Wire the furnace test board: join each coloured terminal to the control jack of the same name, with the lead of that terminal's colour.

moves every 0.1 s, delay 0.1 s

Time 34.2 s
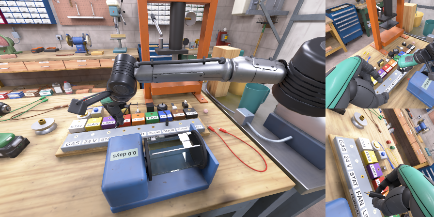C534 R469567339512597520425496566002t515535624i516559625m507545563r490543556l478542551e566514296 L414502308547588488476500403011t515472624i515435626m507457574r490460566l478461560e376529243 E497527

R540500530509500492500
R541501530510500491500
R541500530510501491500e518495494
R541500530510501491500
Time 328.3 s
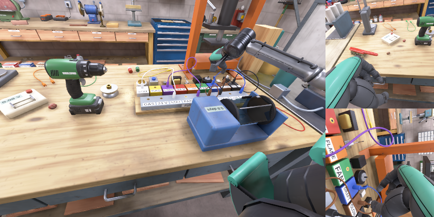C541 R570560394547582532448497586011t515528624i515565625m507543574r490541566l478539559e612535293 L384524214538588529560500420011t515472624i515435625m506457574r490460566l479461560e400559156 E468536

R470481474489494516500
R471481474489494516500
R471481474488495516500
R471481474488495516500
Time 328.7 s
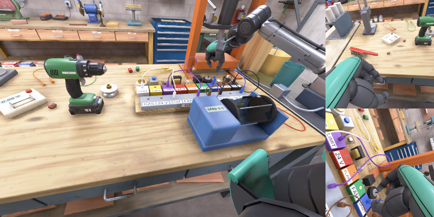C542 R557552382524595521442497581011t515528624i515565625m507543574r490541566l478539559e612534293 L384524214538588529560500420011t515472624i515435625m506457574r490460566l479461560e400559156 E468536

R470482475488495515500
R470482475487495515500
R470482474487494515500
R470482474487494514500
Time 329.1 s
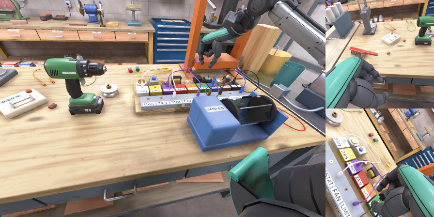C542 R543544370502600504436498577011t515528624i515565625m507543574r490541566l478539559e611532295 L384524214538588529560500420011t515472624i515435625m506457574r490460566l479461560e400559156 E468536

R470482475486495514500
R470483475486495514500
R470483475486495514500
R471483476486495513500
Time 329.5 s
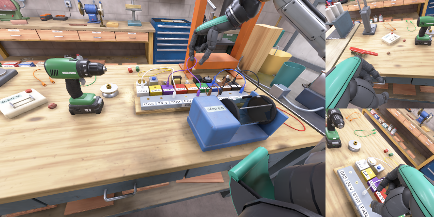C542 R530536358482597484430499571011t515528624i515565625m507543574r490541566l478539559e609531298 L384524214538588529560500420011t515472624i515435625m506457574r490460566l479461560e400559156 E468536

R473484478487495512500
R478488482489496509500
R484492487492497507500
R492496493
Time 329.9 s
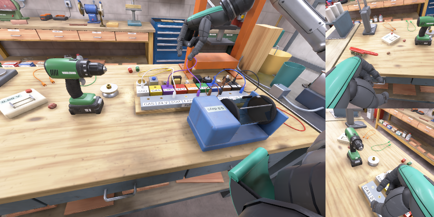C542 R519530349470589466426500567011t515528624i515565625m507543574r490541566l478539559e607530301 L384524214538588529560500420011t515472624i515435625m506457574r490460566l479461560e400559156 E468536

hold
hold
hold
hold
Le504496493
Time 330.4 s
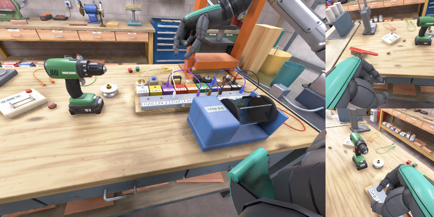C542 R517530347468588464425499566011t515528624i515565625m507543574r490541566l478539559e607530301 L384524214538588529560500420011t515472624i515435625m506457574r490460566l479461560e400559156 E468536

Le508494487
L501500500e509492485
Le509492486
L500500500500500499500e510490485
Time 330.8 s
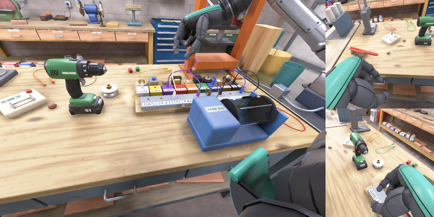C542 R517530347468588464425500566011t515528624i515565625m507543574r490541566l478539559e607530301 L384524214538588529560500420011t515472624i515435625m506457574r490460566l479461560e404556150 E468536

L500500500e511490485
Le511491486
Le511490487
L500500501e511489487
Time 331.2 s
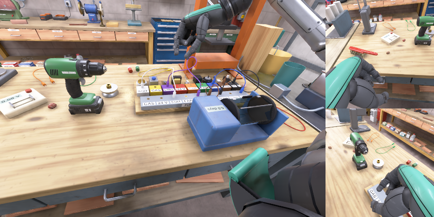C542 R517529347468588465425500566011t515528624i515565625m507543574r490541566l478539559e607529301 L384524214538588529560500420011t515472624i515435625m506457574r490460566l479461560e408552144 E468536

Le511488488
R500500500 Le508492492
hold
hold
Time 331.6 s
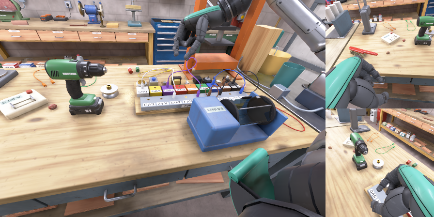C541 R517530348468588465425499566011t515528624i515565625m507543574r490541566l478539559e607530301 L384525215538588529560500420011t515472624i515435625m506457574r490460566l479461560e411549141 E468536

L500500500
hold
hold
B500499496
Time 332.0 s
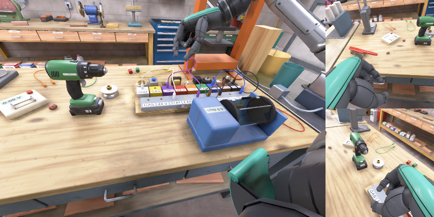C541 R517531348468588465425500566011t515528624i515565625m507543574r490541566l478539559e607530301 L384525214538588529560500420011t515472624i515435625m506457574r490460566l479461560e412550141 E468536

B500496487
B500492475
B500488463
B500485453
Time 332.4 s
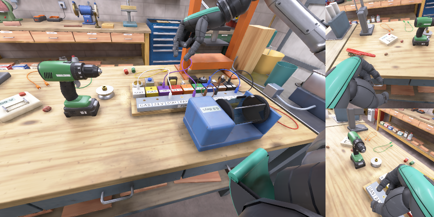C541 R517530348468588465425500566011t515528624i515565625m507543574r490541566l478539559e609530300 L384526215538588529560500420011t515472624i515435625m506457574r490460566l479461560e411550143 E468536

B499482444
B499479436
B499477429
B499476425
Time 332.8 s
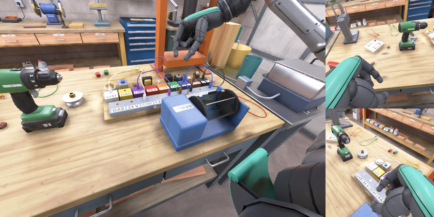C541 R517530348468588465425500566011t515528624i515565625m507543574r490541566l478539559e611530299 L384525215538588529560500420011t515472624i515435625m506457574r490460566l479461560e411550144 E468536

B498476423
B498476422
B499476424
B499477427
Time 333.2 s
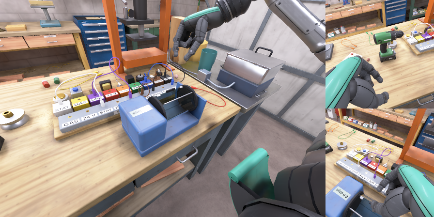C541 R517531348468588464425500566011t515528624i515565625m507543574r490541566l478539559e610530298 L384525215538588529560500420011t515472624i515435625m506457574r490460566l479461560e410549144 E468536

B499478432
B499481439
B500484448
B500487458
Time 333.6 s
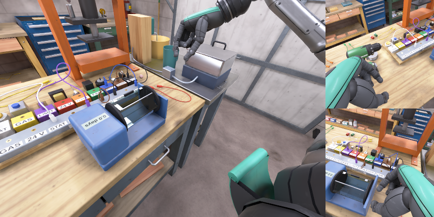C541 R517531348468588464425499566011t515528624i515565625m507543574r490541566l478539559e609530299 L384525214538588529560500420011t515472624i515435625m506457574r490460566l479461560e410549142 E468536

B500490469
B500493480
B500497491
B502499493
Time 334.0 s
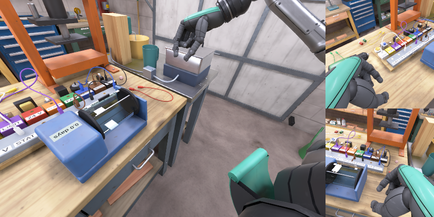C541 R517531348468588465425499566011t515528624i515565625m507543574r490541566l478539559e607530300 L384525215538588529560500420011t515472624i515435625m506457574r490460566l479461560e411550141 E468536

B504498484
B508495471
B511492460
B514490451
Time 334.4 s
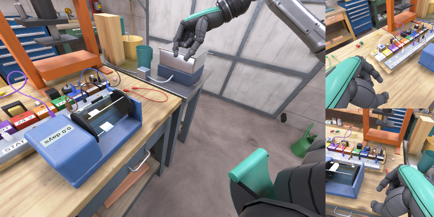C541 R517530348468588465425499566011t515528624i515565625m507543574r490541566l478539559e609530301 L384526215538588529560500420011t515472624i515435625m506457574r490460566l479461560e411550144 E468536

B516489442
B519488434
B520487428
B520486424
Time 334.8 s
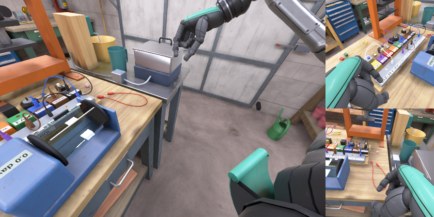C541 R517530348468588465425499566011t515528624i515565625m507543574r490541566l478539559e607530301 L384525215538588529560500420011t515472624i515435625m506457574r490460566l479461560e411550141 E468536

B521485422
B521485422
B521485425
B520486429
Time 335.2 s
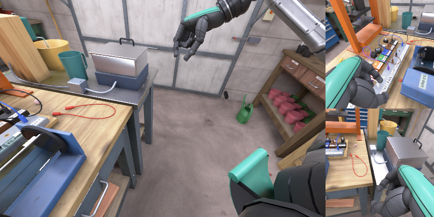C541 R517531348468588464425500566011t515528624i515565625m507543574r490541566l478539559e609530299 L384525214538588529560500420011t515472624i515435625m506457574r490460566l479461560e409550144 E468536

B518487434
B516489441
B514491450
B511493460
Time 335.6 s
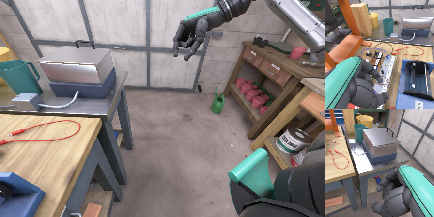C541 R517531348468588464425499566011t515528624i515565625m507543574r490541566l478539559e608530299 L384525214538588529560500420011t515472624i515435625m506457574r490460566l479461560e410549143 E468536

B508495470
B505497482
hold
hold
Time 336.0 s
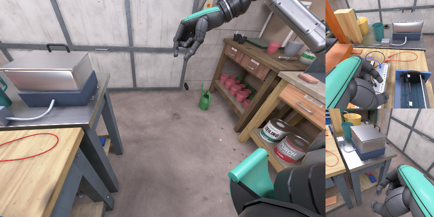C541 R517531348468588464425499566011t515528624i515565625m507543574r490541566l478539559e607530300 L384525214538588529560500420011t515472624i515435625m506457574r490460566l479461560e411549140 E468536

B500500500
E508499
E526499
E552497
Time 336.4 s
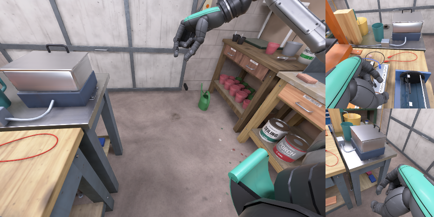C541 R519530348467588465426499567011t515528624i515565625m507543574r490541566l478539559e608530299 L384525216538588528559500419011t515472624i515435625m506457574r490460566l479461560e410550142 E469535

E581496
E609494
E632493
E651493
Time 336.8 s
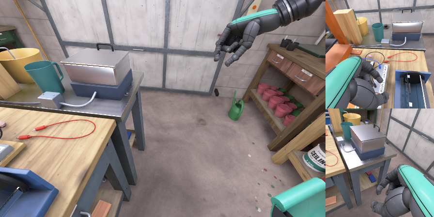C541 R552531338459588476448499585011t515528624i515565625m507543574r490541566l478539559e624530266 L385525250545588516534500406011t515472624i515435625m506457574r490460566l479461560e390550171 E486535

E664492
E670492
E670491
E663492
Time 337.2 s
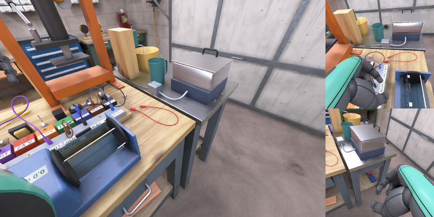C538 R614532271453588511522499598011t515528624i515565625m507543574r490541566l478539559e616531170 L433527324544588481459500409011t515472624i515435625m506457574r490460566l479461560e381551264 E530532

E651492
E632493
E608495
E579496
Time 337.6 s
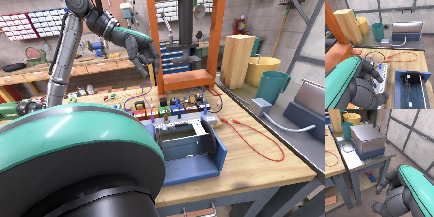C534 R619534202467588535572499569011t515528624i515565625m507543574r490541566l478539559e565533116 L497528345526588460416500446011t515472624i515435625m506457574r490460566l479461560e421553323 E563531

E548498
hold
hold
hold
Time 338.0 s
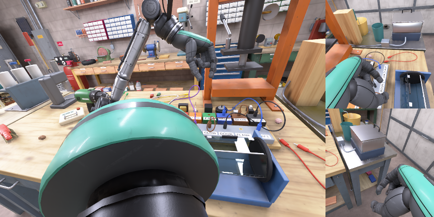C531 R607535170478588542588499547011t515528624i515565625m507543574r490541566l478539559e532534103 L530529342514588454404500471011t515472624i515435625m506457574r490460566l479461560e451554342 E579530

hold
hold
hold
L499502512498497499500
L498504525496493497500
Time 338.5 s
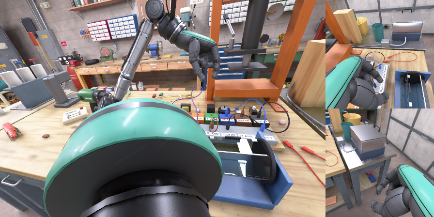C531 R607535170478588543589499546011t515528624i515565625m507543574r490541566l478539559e531534103 L530530342514588454404500472011t515472624i515435625m506457574r490460566l479461560e451554342 E580530

L497507539495489495500
L497508548494487494500
L496509553493485494500e494503495
L496509554493484494500e495502496
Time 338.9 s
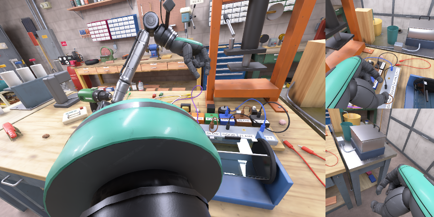C531 R607535170478588543589499546011t515528624i515565625m507543574r490541566l478539559e531534103 L529533360528582450410504456011t515472624i515435625m506457574r490460566l479461560e450557340 E580530

L496510553494484494500e498502498
L497509554495485494500
L496509554496485494500e509506504
L497509554497484494500
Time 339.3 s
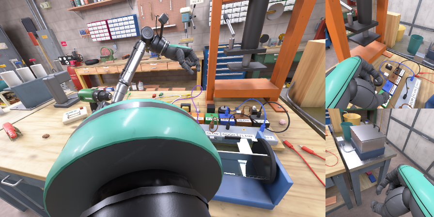C531 R607535170478588543589499546011t515528624i515565625m507543574r490541566l478539559e531534103 L528537383546574451423505436011t515472624i515435625m506457574r490460566l479461560e449557340 E580530

L497509553497484495500
L497509553497484496500
L497509553498484497500
L498509553499484498500
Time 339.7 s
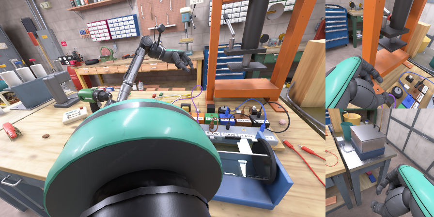C531 R607535170478588543589499546011t515528624i515565625m507543574r490541566l478539559e531534103 L526542409562568461442506419011t515472624i515435625m506457574r490460566l479461560e455557343 E580530

L498512552499484499500e510487509
L498516551499483499500
L498523548499482500500
L499529544499482501500
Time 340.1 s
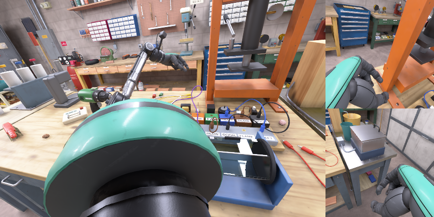C531 R607535170478588543589499546011t515528624i515565625m507543574r490541566l478539559e531534103 L525550431570567475463504407011t515472624i515435625m506457574r490460566l479461560e460552347 E580530

L500536538499482502500
L500542532499482502500
L500546526499483502500
L500548521499484503500e497504498
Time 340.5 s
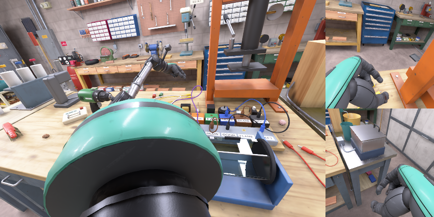C531 R607535170478588543589499546011t515528624i515565625m507543574r490541566l478539559e531534103 L525568446572569492487501401011t515472624i515435625m506457574r490460566l479461560e461554347 E580530

L501548519499484504500e499501499
L501547517499485503500e503502501
L501536514500488501500e505501503
L500526510500492500500
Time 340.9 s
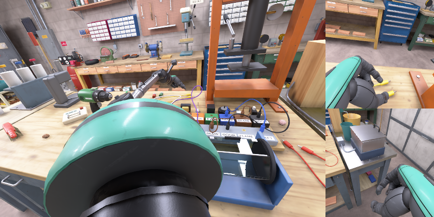C531 R607535170478588543589499546011t515528624i515565625m507543574r490541566l478539559e531534103 L524586453569572504506500400011t515472624i515435625m506457574r490460566l479461560e462554347 E580530

L501513505500496500500
hold
hold
hold
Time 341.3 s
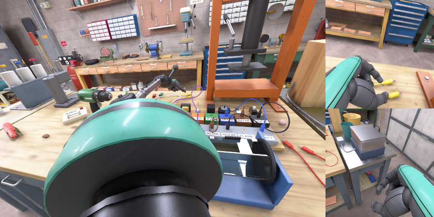C531 R607535170478588543589499546011t515528624i515565625m507543574r490541566l478539559e531534103 L524590455569572508511500401011t515472624i515435625m506457574r490460566l479461560e463555348 E580530

hold
L508509500501499500500
L516518500502499500500
L520524500502500500500
L519525501502500500500
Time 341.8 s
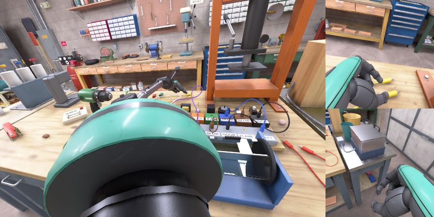C531 R607535170478588543589499546011t515528624i515565625m507543574r490541566l478539559e531534103 L528594455569572509512501401011t515472624i515435625m506457574r490460566l479461560e465555348 E580530

L513521501
L506515501
L501511500
L499508500
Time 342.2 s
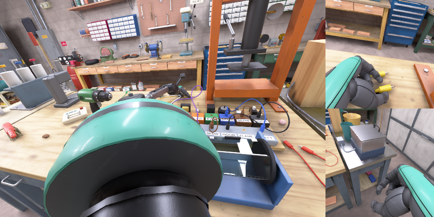C531 R607535170478588543589499546011t515528624i515565625m507543574r490541566l478539559e531534103 L534603456569571511512504401011t516471624i515435625m506457574r490460566l479461560e470556350 E580530

L499508500t498500500
Lt497500500
Lt497496499i500504499m500500499r500500499l500500499
Lt498492498i501508498m500500497r500500497l500500497
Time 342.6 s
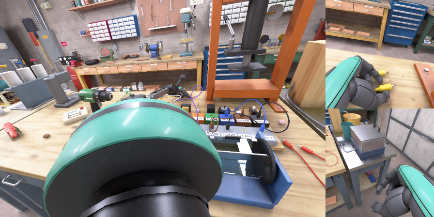C531 R607535170478588543589499546011t515528624i515565625m507543574r490541566l478539559e531534103 L534604456570571511512504401010t518470624i516435625m506457574r490460565l479461559e470557350 E580530

Lt498490498i501509498l501500497
Lt498492498i501507498m500500497r500500497
L499504500t497494498i500506498m500500497r500500497l501499498
L499499499t497494498m500500497l500500498
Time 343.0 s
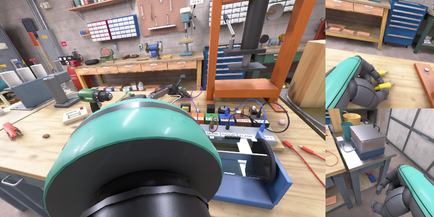C531 R607535170478588543589499546011t515528624i515565625m507543574r490541566l478539559e531534103 L534604456569571511512504401001t519464623i517440624m506457569r490460562l479461556e470557350 E580530

L500493499m500500497r500500497l500500498
L500488500t499496499i501505499m500500497l500500498
L500486500t500499500i500501500m500500497r500499497l500499498
L500486499t500501500m500499498r499499499e496493500
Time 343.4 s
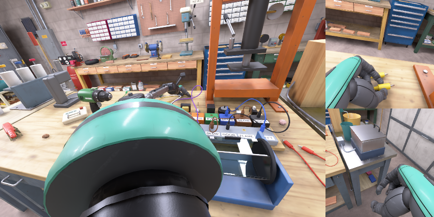C531 R607535170478588543589499546011t515528624i515565625m507543574r490541566l478539559e531534103 L534600455569572511512503401001t516465623i516440624m506456566r491460559l479460553e469555350 E580530

L500488499t501499500i500501500m500499500r499498500l500499500
L500493500m500500501
Ll500500501
Lm500500501r500500501
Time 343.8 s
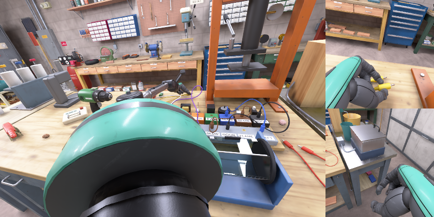C531 R607535170478588543589499546011t515528624i515565625m507543574r490541566l478539559e531534103 L534597455569572511512503401002t517465623i516439624m506456566r490458559l478459553e468554350 E580530

Li500502500m500500501
L499498499500500501500
L498490496500501504500
L497480492500503508500t500498500i500503499
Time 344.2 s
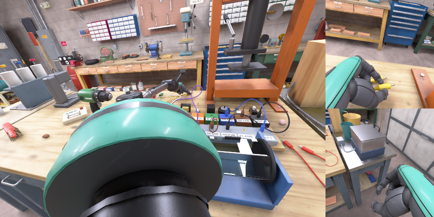C531 R607535170478588543589500546011t515528624i515565625m507543574r490541566l478539559e531534102 L533595455567573510511504401002t517465623i516440625m506456566r490458559l478460554e467553349 E580530

L496468488499506512500
L494460484499507516500t500497499i500503499e494497498
L492459480500507518500t501495499i501504499r500500499e495501498
L489463477501507518500i501505499m500499499l501499499
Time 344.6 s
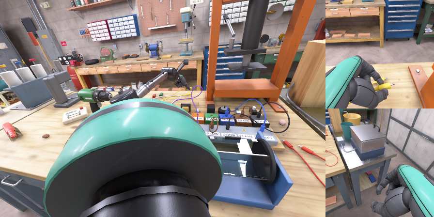C531 R607535170478588543589499546011t515528624i515565625m507543574r490541566l478539559e531534103 L530581448551586504502504400002t517465624i516440624m506456566r490458559l478460554e464552349 E580530

L488469473501508518500t501494498i501506498m500499498r500499498l500499498
L487473470501508518500t501493498i501507498m500499498r500499498
L485478466501508519500t501492497i501508497m500500498r500499498e492506495
L484482463501508519500l500500499
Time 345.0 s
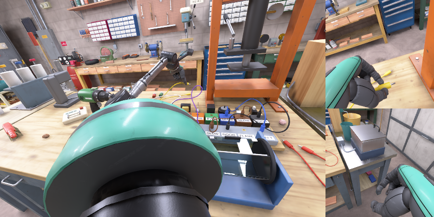C531 R607535170478588543589499546011t515528624i515565625m507543574r490541566l478539559e531534103 L524569435526596502490504401001t518464624i516441624m507455564r490457557l478459552e460553347 E580530

L483486460502508518500t501492497i501509497m500500499
L482489458503508518500i501508498e486511490
L481491457503508518500t500492498e488512490
L481491457503508518500e487508490
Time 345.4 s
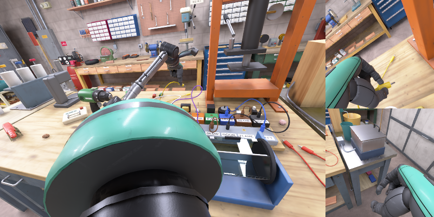C531 R607535170478588543589500546011t515528624i515565625m507543574r490541566l478539559e531534103 L515564418501600505478505403001t518464623i516441625m507455563r490457556l478459551e454557343 E580530

L481491457503508518500e484503489
L481492457504508518500i502510497
L481492461505508518500
L479493466505508518500
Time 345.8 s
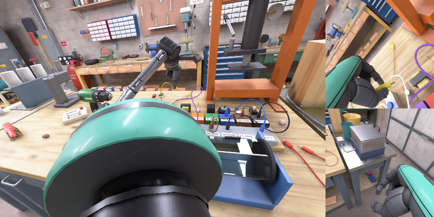C531 R607535170478588543589499546011t515528624i515565625m507543574r490541566l478539559e531534103 L506559401476596514466505406001t518464624i516441625m507455563r490457556l478459551e446559337 E580530

L475493475505508517500t500491497
L473495484506508517500
L472499497507507516500e486506484
L474505508507507515500e492514485
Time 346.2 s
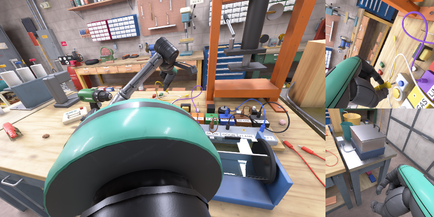C531 R607535170478588543589500546011t515528624i515565625m507543574r490541566l478539559e531534103 L495556394458587525456504410000t518464624i516441625m507455563r490457556l478459551e441560332 E580530

L483518510507507514500t500493498i501508497e493517483
L494529507507506513500t500496499i500505499e493518482
L500535503507505512500t500497499i500503499m500500501l501500501e495521481
L503536501507505510500m500500502r500501502e499524481
